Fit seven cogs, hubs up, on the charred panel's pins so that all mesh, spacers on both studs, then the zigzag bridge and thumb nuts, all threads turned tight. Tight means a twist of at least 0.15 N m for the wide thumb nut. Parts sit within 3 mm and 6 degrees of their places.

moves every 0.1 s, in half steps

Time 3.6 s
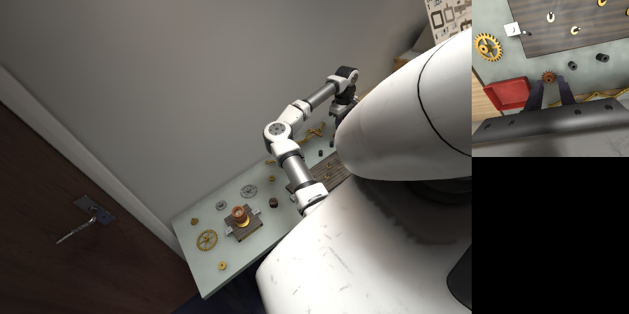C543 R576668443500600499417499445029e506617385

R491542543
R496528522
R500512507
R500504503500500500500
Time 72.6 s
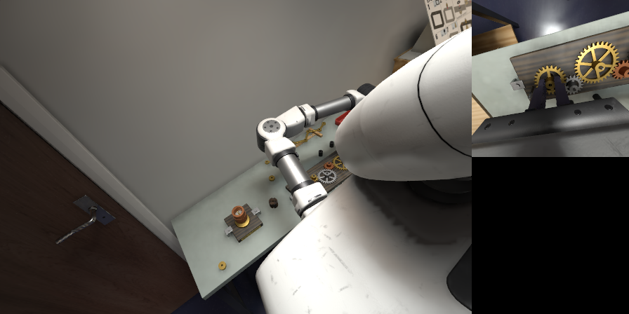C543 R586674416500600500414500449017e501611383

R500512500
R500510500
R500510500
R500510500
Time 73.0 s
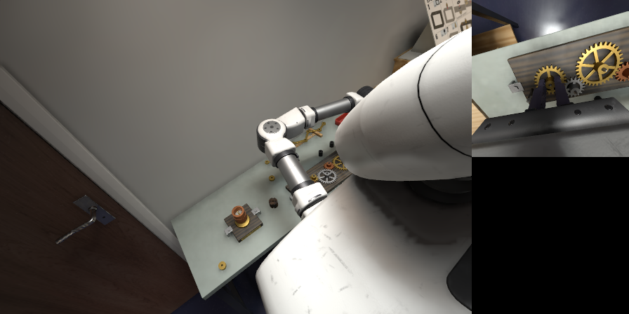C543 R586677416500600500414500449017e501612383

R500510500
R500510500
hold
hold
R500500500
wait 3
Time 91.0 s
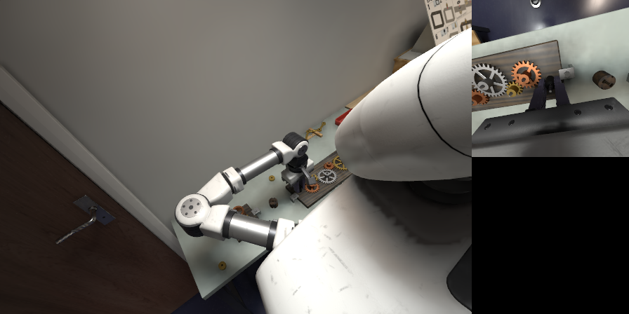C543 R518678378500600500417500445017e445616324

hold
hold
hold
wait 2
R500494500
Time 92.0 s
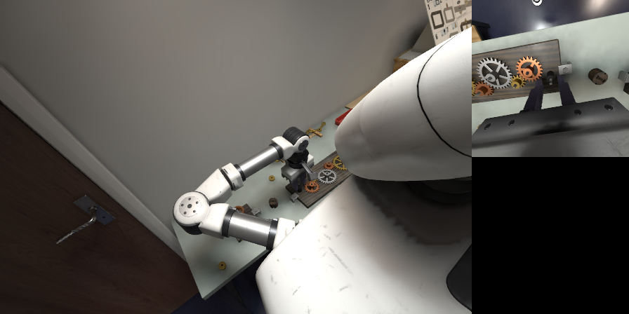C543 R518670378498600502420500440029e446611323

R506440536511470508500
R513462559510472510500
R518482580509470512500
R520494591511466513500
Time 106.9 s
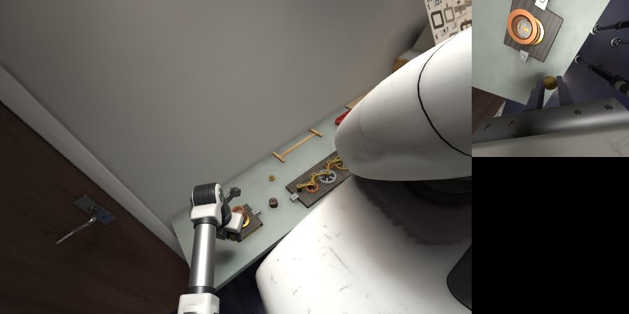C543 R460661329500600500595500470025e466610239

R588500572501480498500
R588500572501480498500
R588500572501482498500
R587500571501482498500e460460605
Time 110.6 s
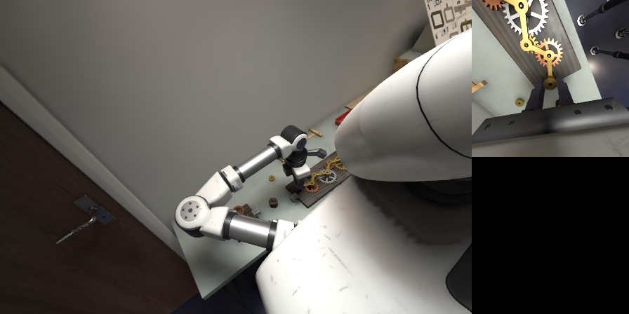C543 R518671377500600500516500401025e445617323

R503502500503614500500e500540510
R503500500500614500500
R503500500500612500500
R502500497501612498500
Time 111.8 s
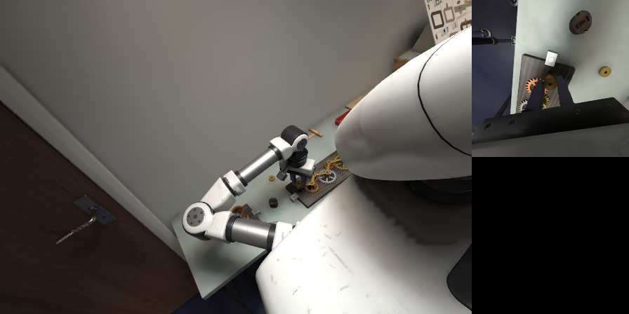C543 R518671378500600501417500555026e445628326

R501500498500540500500
hold
hold
hold
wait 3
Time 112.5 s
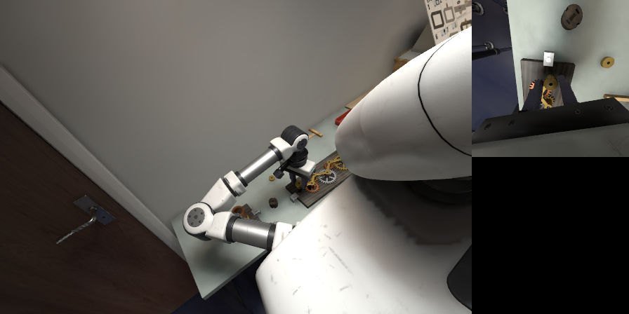C543 R518671377500600500423500563033e445629326

R500500500498456499500
R500500500498412499500
R498500499499388502500
R500500500499388502500
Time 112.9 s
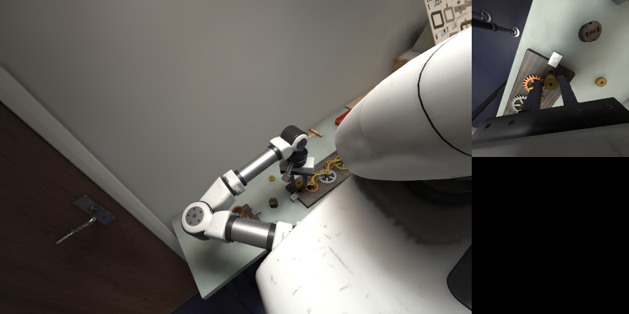C543 R518671377500600500402500520033e444626326

R500500500498388499500
R500500500498386499500
R498500499500386500500
R500500500500386500500
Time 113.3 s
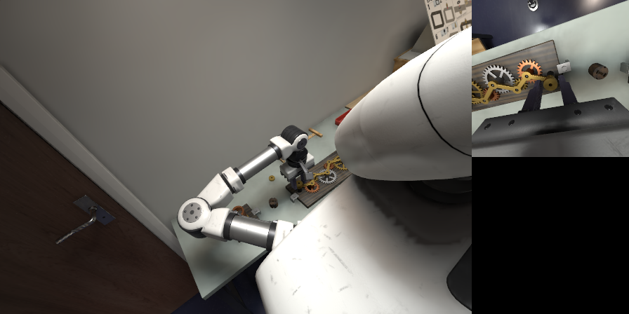C543 R518671377500600500417500444033e445620324

R500500500498388499500
R500500500498388499500
R500498500500386500500
R500498500499386502500e504470495
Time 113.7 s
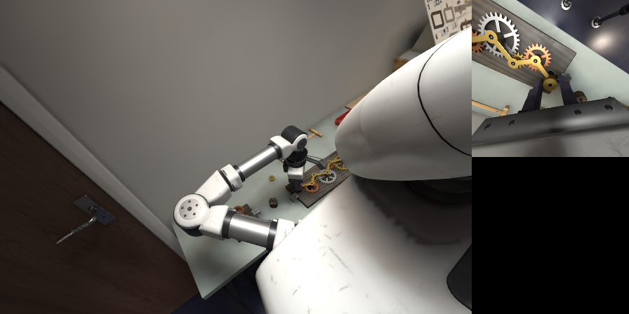C543 R518671377500600500482500402033e445613323

R500500500498388499500
R500500500498388499500
R500500500500386500500
R500500500499386502500
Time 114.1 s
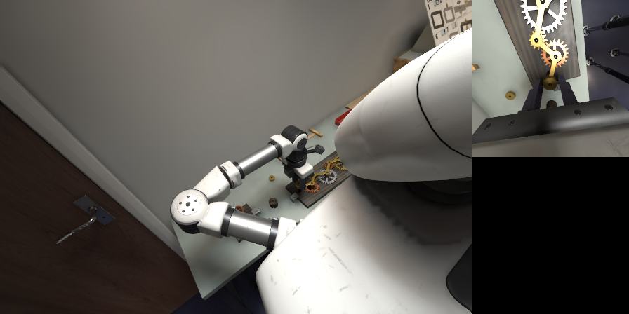C543 R518671377500600500558500418033e446607322

R500500500498386499500
R500500500498388499500
R500500500500388500500e502488497
R500498500499388502500e499504502
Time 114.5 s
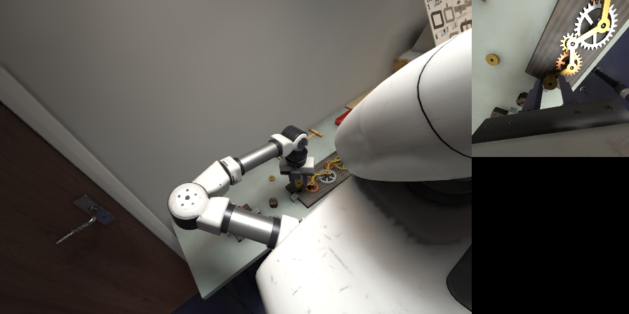C543 R518671377500600500599500484033e448600321

R500500500500386500500
R500500500498386499500e500504500
R501498498498386499500e500502500
R500500500497388500500e500498503
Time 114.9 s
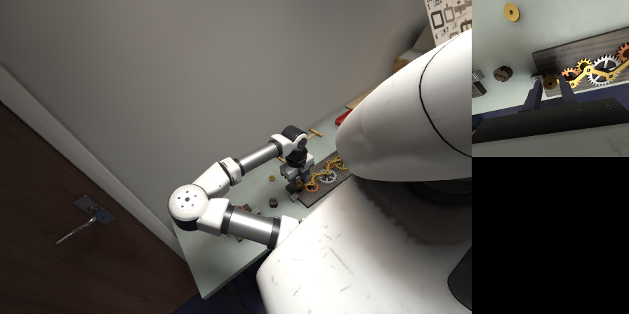C543 R518671377501600500581499559033e448601320

R498500499499388502500e500504503
R500500500499388502500
R500500500500386500500e508478496
R500500500500394500467
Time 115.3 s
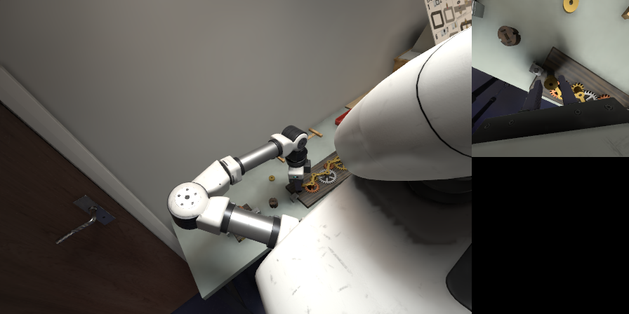C543 R518671377500600500514500599033e448599320

R500500500500436500500
R500500500498490499500
R500500500500548500500
R501500498500588500500
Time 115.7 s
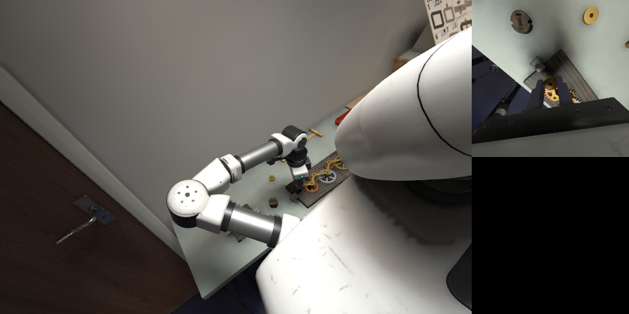C543 R518671378500600501499499600024e449597320

R501500498500610500500e485542507
R501500498500614500500
R501500498500616500500
R501500498501616498500
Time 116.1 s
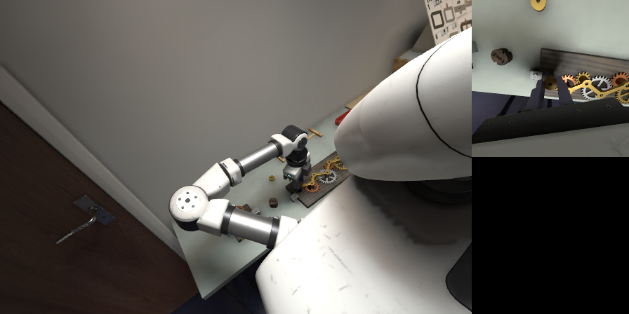C543 R518671378500600500569500573024e447605322

R501500498501614498500e491544506
R501500498501614498500
R501500498501614498500
R501500498501616498500
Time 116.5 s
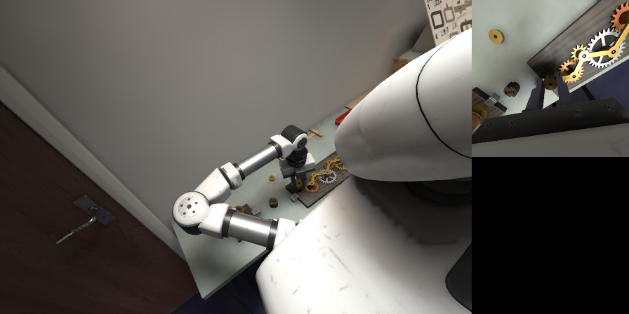C543 R518671378500600500600500503024e445612323

R501500498501616498500
R501500498501614498500
R501500498501614498500
R501500498501616498500e498536506
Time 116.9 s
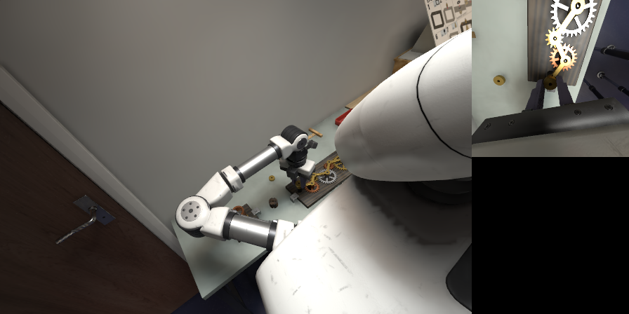C543 R518671378500600500572500431024e445618324

R501500498500616500500
R501500498500614500500
R501500498501614498500
R501500498501614498500
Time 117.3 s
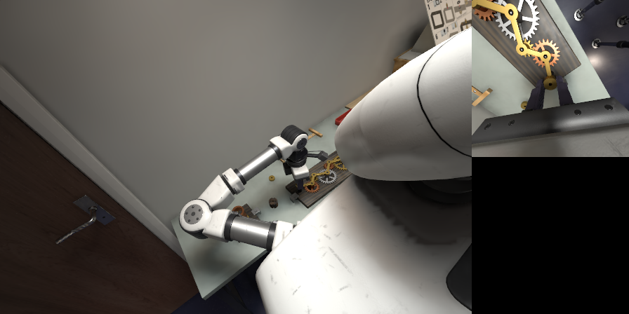C543 R518671377500600500502500400024e444624325

R501500498501616498500e498510499
R501500498502616501500e500494500
R501500498503614500500
R501500498501614498500
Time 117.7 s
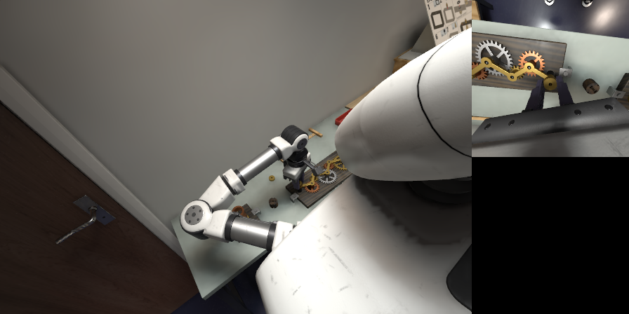C543 R518671377500600501430500428024e444625325

R501500498500614500500e499512502
R501500498500614500500e498484496
R501500498500614500500
R501502498500614500500
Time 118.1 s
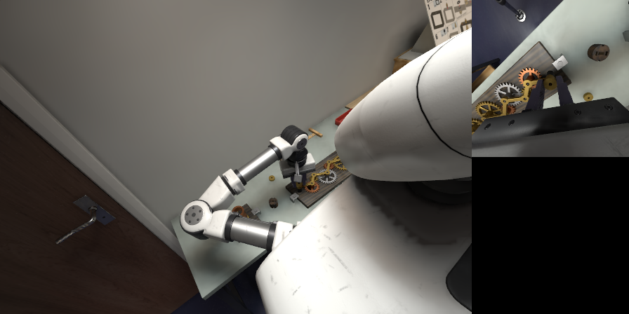C543 R518671377500600500400500499024e444625325

R501500498501616498500
R501500498501608498510
R501500498501576498509
R501500498500540500500
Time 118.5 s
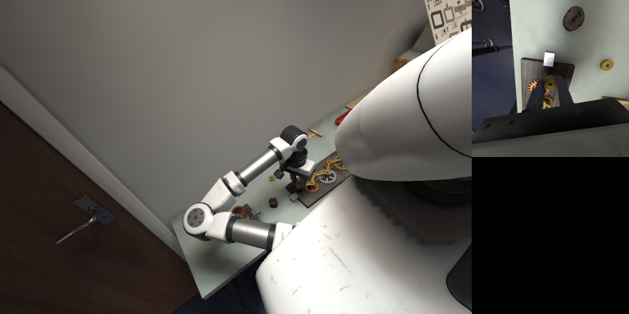C543 R518671377500600500423500563024e445629326

R501500498500516500500
hold
hold
hold
hold
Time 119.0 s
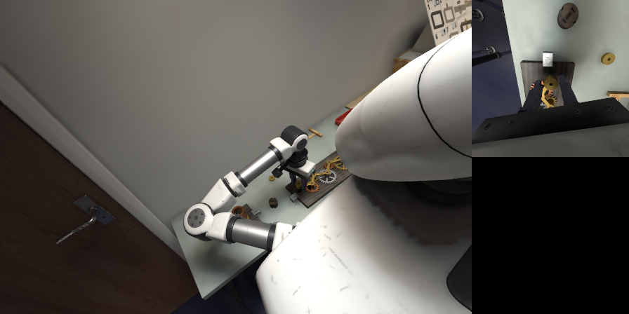C543 R518671377500600500427500569033e445630326

R500500500500454500500
R500500500500410500500
R500500500497388500500
R500500500498386499500
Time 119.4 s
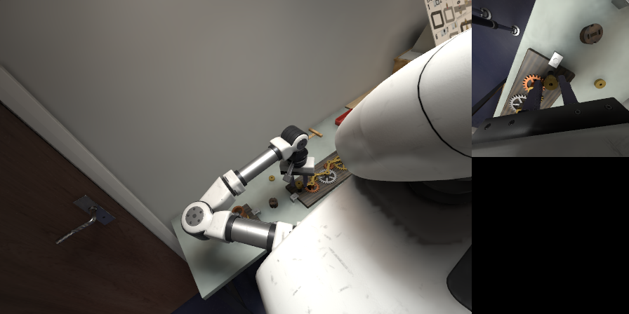C543 R518671377500600500401500516033e444626326

R500500500498384499500
R500500500500384500500
R500500500497384500500
R500500500497386500500
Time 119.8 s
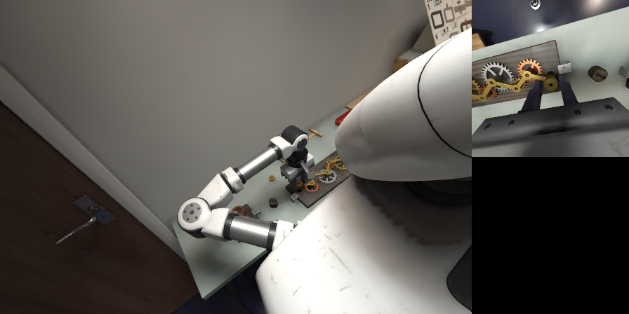C543 R518671377500600500421500439033e444620324

R498500499498386499500
R500500500500384500500
R500500500500384500500
R500500500499386502500
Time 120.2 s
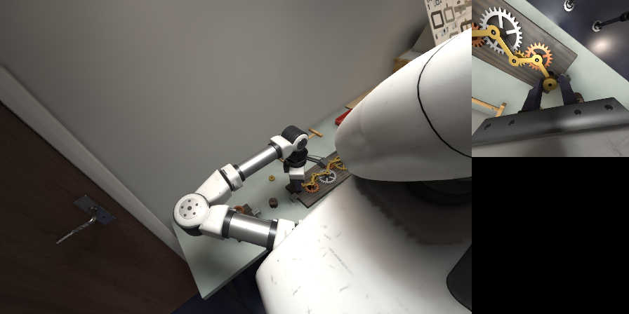C543 R518671377500600500489500401033e445614323

R500500500498386499500
R500500500498384499500
R500500500500384500500
R500500500499386502500e506468495
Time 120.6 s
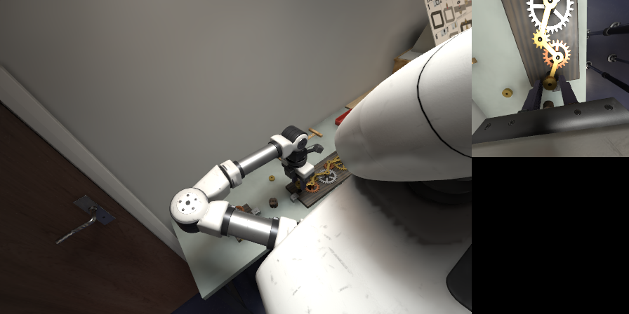C543 R518671377500600500564500423033e446606322

R500500500498386499500
R500500500498384499500
R500500500500384500500e505482496
R500500500499386502500e498496499
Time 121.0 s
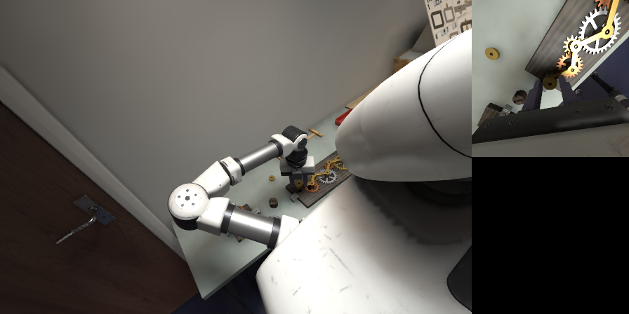C543 R518671377500600500600500494033e448600320

R500500500500386500500
R500500500497384500500e499504502
R500498500497384500500e497504500
R500500500498386499500e502502501
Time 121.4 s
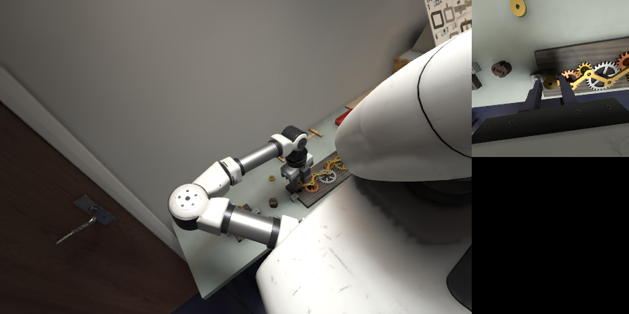C543 R518671377500600500574500568033e448601321

R500500500499386502500e499502502
R500500500499386502500
R499500502499384502500e507478498
R500500500500392500467
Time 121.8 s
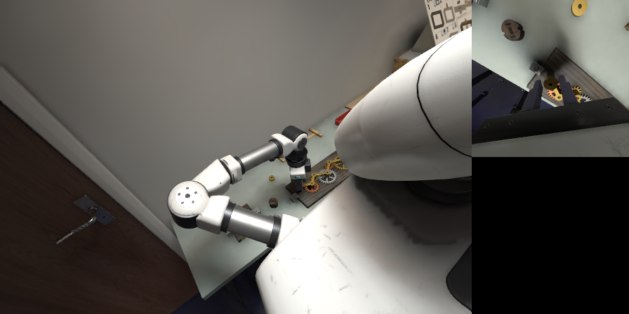C543 R518671377500600500502500600033e449598320

R501500498500436500500
R500500500500490500500
R500500497500548500500
R500500497500588500500
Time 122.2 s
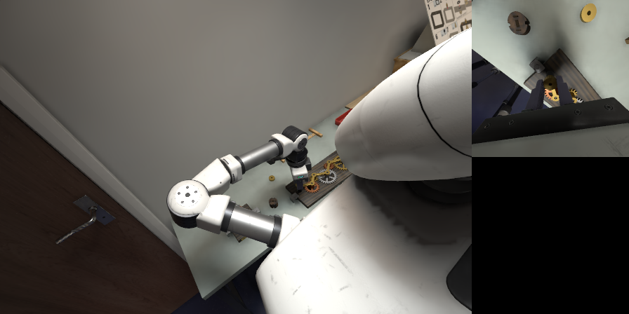C543 R518671378500600501505499600025e449597320

R500500497500610500500
R501500498500614500500
R501500498500614500500e488544509
R501500498500616500500
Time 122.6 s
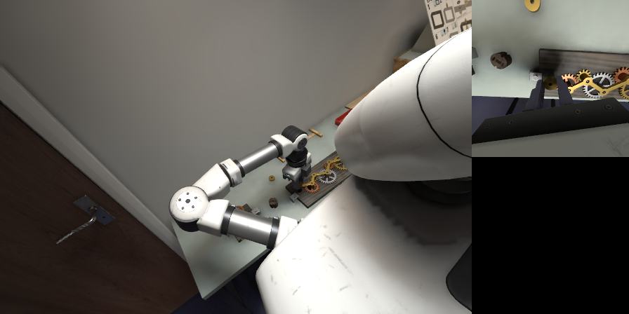C543 R518671377500600500574500568025e447604321

R501500498501616498500
R501500498501616498500
R501500498501614498500
R501500498501614498500
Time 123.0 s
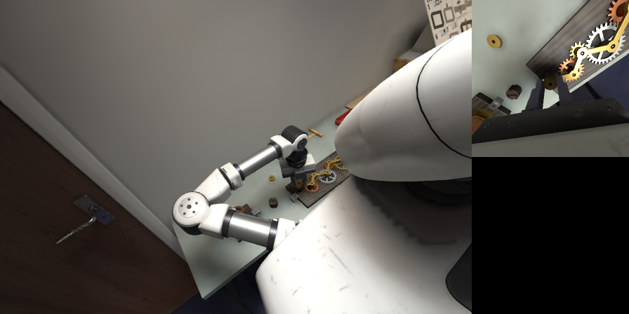C543 R518671377500600500600500495025e445612323

R501500498501614498500
R501500498501616498500e495542506
R501500498500616500500
R501500498500616500500
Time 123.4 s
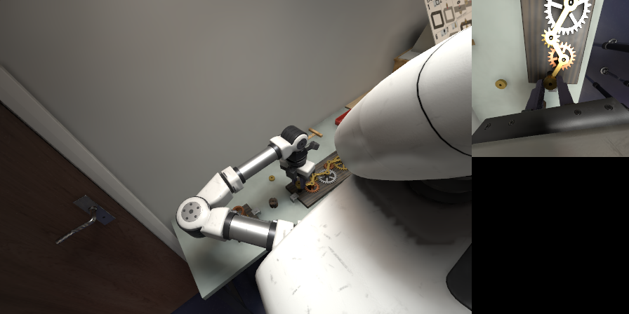C543 R518671377500600500566500425025e445619324

R501500498501614498500
R501500498501614498500
R501500498501616498500
R501500498500616500500
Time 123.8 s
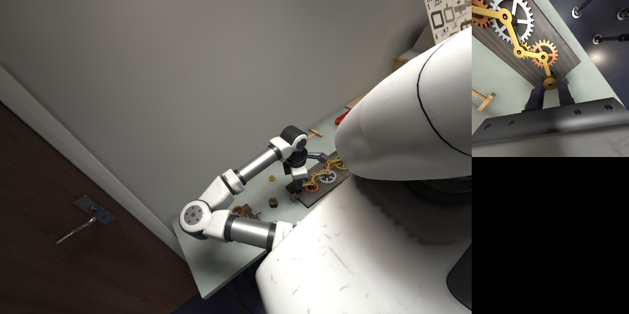C543 R518671378500600500493500400025e444624325

R501500498502614501500
R501502498501614498500e500498497
R501502498501616498500
R501502498500616500500
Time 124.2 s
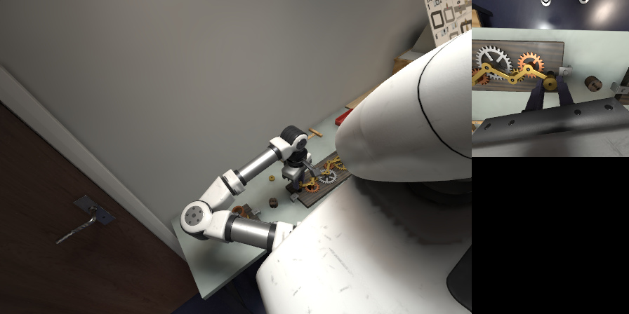C543 R518671378500600500424500435025e444625325

R501502498500616500500
R501502498500614500500e500506503
R501502498501614498500e501482496
R501502498501614498500
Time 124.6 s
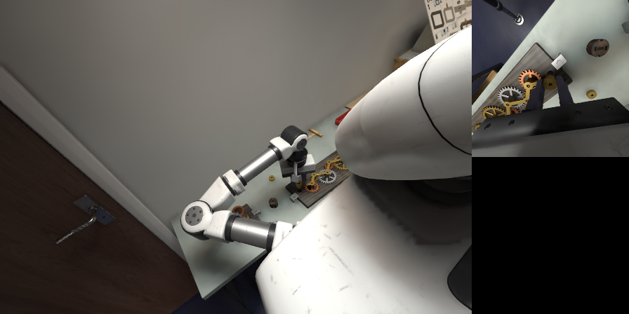C543 R518672378500600500400500508025e444626325

R501502498501616498500
R501502498500608500510
R501502498500576500508
R501500498500540500500
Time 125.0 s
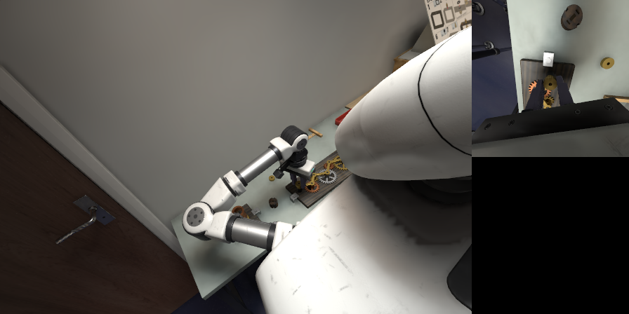C543 R518672378500600500424500565025e445628326

R501500498500516500500
hold
hold
hold
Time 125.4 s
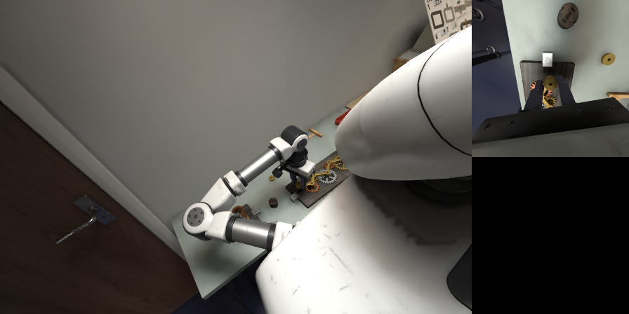C543 R518672377500600500427500568033e445628326

hold
hold
hold
R500500500500454500500
R500500500500410500500
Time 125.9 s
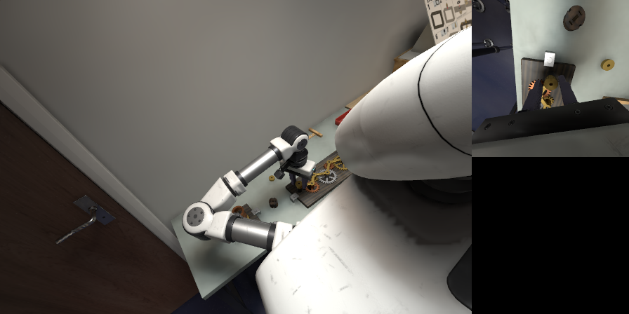C543 R518672377500600500415500552033e445628326

R500500500500386500500
R500500500498384499500
R500500500498384499500
R500500500498384499500
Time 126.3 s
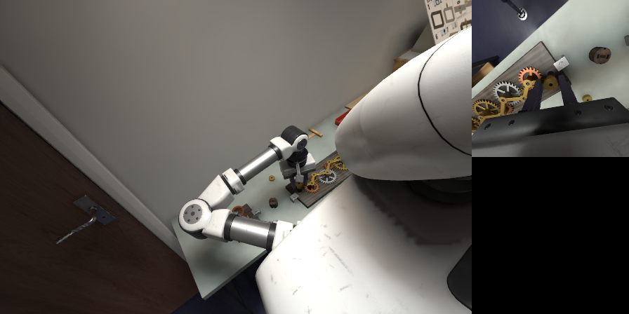C543 R518672377500600500403500475033e444623325

R500500500500384500500
R498500499499384502500
R500500500497386500500
R500500500498386499500
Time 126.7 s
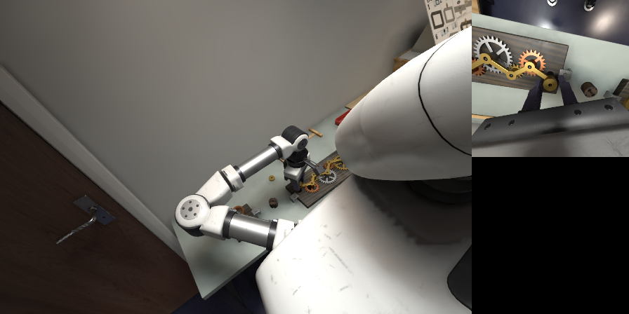C543 R518672377500600500452500412033e445616324

R500500500500384500500
R498500499500384500500
R500500500498384499500
R500500500498384499500
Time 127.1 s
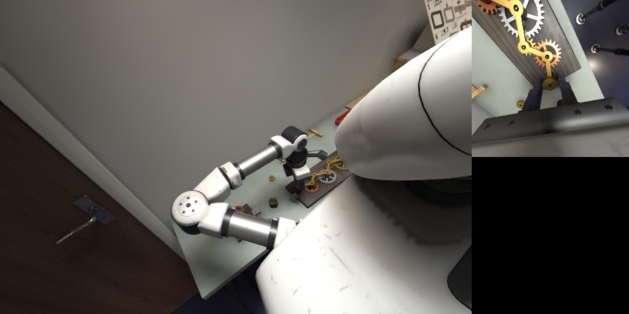C543 R518672377500600500531500405033e446610322

R499500502500384500500
R500500500499384502500
R500500500498384499500
R500500500498384499500e509468492
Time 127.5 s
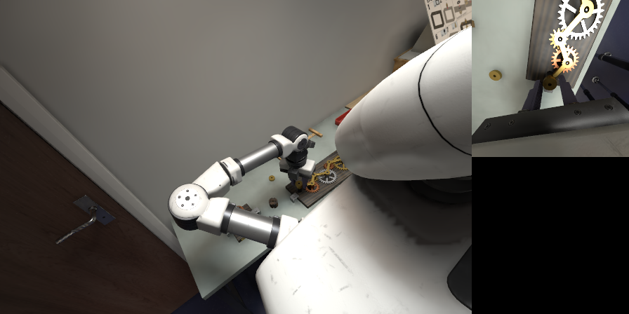C543 R518672377500600500590500457033e448602321

R500500500500384500500e501498498
R500500500499386502500e499504502
R500500500499386502500e498510503
R500500500499384502500e497504500
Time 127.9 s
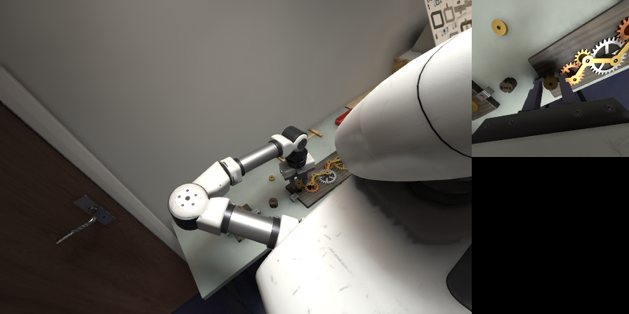C543 R518672377500600500593500536033e448601321

R502500501500384500500
R500500500498384499500e498504499
R500500500498384499500e498504499
R500500500498384499500
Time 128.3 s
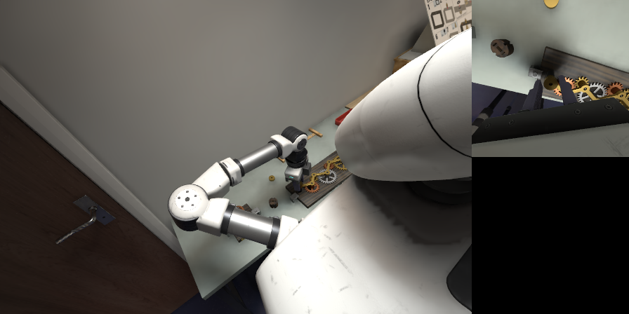C543 R518672377501600500538500592033e448602320

R500500500499384502500e508474499
R500500500499394502467e500502503
R500500500500436500500
R500500500500488500500
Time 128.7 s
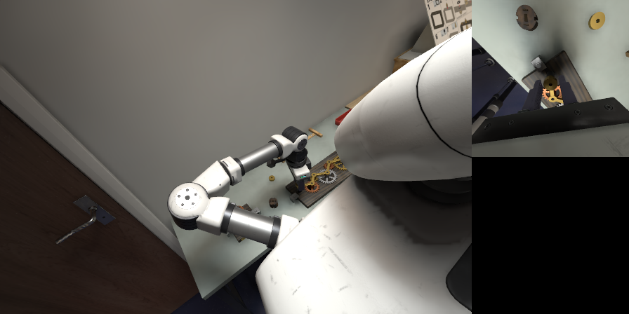C543 R518672377500600501481499598033e448600320

R500498500500548500500
R500500500500590500500e490536507
R501500498500610500500
R501500498500614500500
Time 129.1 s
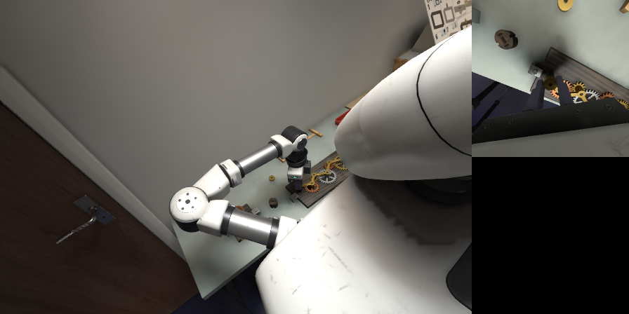C543 R518672378500600500540500592025e447605321

R501500498500614500500
R501500498501616498500e492542504
R501500498501616498500
R501500498501614498500
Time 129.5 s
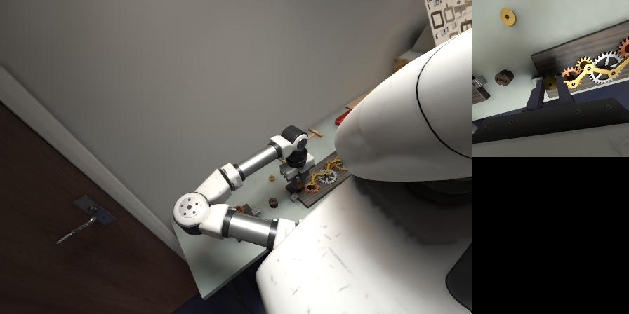C543 R518672378500600500593500535025e445612323

R501500498501614498500
R501502498501616498500
R501502498501616498500
R501502498500614500500e497536508
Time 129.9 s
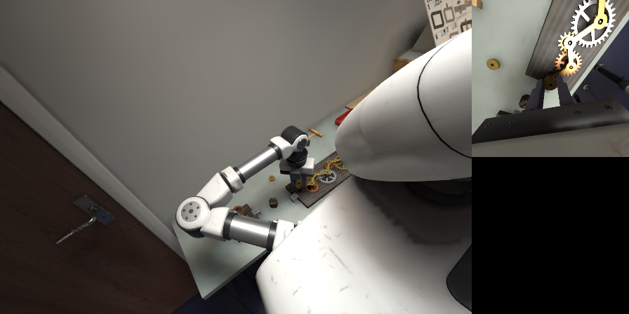C543 R518672378500600500591500458025e445618324

R501502498500614500500
R501502498501614498500
R501502498501614498500
R501502498500614500500
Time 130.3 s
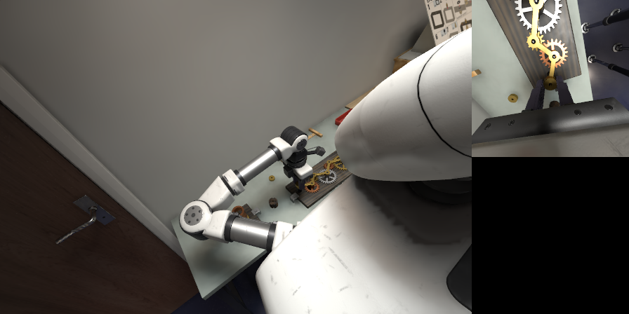C543 R518672378500600501533500406024e444624325

R501502498500616500500
R501502498500616500500e500506503
R501502498501614498500e499492494
R501502498501614498500
